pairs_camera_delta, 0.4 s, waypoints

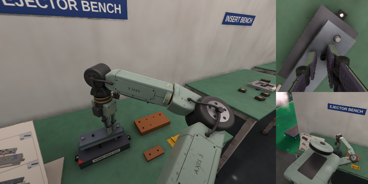R -131 158 472, 0 87 49, 87 24 -43, 17. Base. Camera 496, 0 -87 -49

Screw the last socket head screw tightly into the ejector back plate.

position x=+0 y=+1 z=-2 rotation rx=+0.1 ry=-45.5 rz=-25.7 | base forward=+0 left=+0 turn_left=+0.0
